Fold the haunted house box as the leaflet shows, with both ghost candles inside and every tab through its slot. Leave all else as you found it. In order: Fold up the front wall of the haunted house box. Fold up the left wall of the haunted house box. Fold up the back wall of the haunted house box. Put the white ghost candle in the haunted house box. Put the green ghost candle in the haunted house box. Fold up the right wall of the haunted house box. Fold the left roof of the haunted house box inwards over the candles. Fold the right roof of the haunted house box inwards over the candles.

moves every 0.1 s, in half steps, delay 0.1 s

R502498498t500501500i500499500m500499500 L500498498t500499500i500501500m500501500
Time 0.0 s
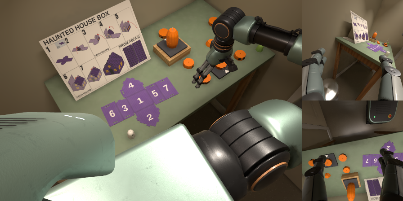C560 R549673379500600500412500453126t500425646i512574647m488574647e601598321 L362706299533509594592477470126t500575645i512426647m488426647e391655200

R493502493498502500500t500509500i500491500m500491500 L506500501498502502500t500491500i500509500m500509500
R477508486496504502500t500512500i500488500m500488500 L513500507494506505500t500488500i500512500m500512500
R466514483494504505500t500511500i500489500m500489500 L519502512493508507500t500489500i500511500m500511500
R464514481492504503500t500508499i500490499m500490499 L519502514493508509500t500491500i500511500m500511500
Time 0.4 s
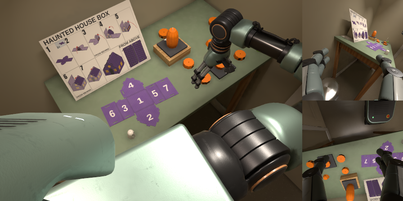C560 R545675377498600497411497455109t500436646i512562647m488562647e598613318 L364707300536514592592479467110t500564646i512437647m488437647e391655200

R456518478490506503500t500507500i500489500m500489500 L524502516491510511500t500493500i500511500m500511500
R439524471488508505500t500506500i500489500m500489500 L530504521487514513500t500494500i500511500m500511500
R429530466487510507500t500506500i500488500m500488500 L536506525485516515500t500494500i500511500m500511500
R425532465485510507500t500507500i500489500m500489500 L539506529485516515500t500494500i500511500m500511500
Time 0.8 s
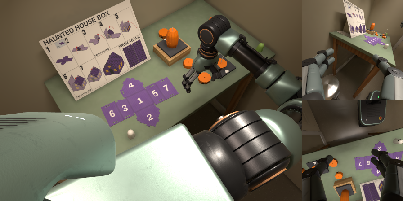C560 R533680372494599489409490461089t500444646i512550647m488550647e586635317 L371708305542525587590484460090t500556646i512449647m488449647e392656201

R441524473488508505500t500507500i500489500m500489500 L530504521487512513500t500493500i500511500m500511500
R471510485t500508500i500488500m500488500 L517500511t500492500i500512500m500512500
R495500492498500500500t500509500i500488500m500488500 L506498499498502502500t500491500i500512500m500512500
Rt500509500i500490500m500490500 Lt500491500i500512500m500512500
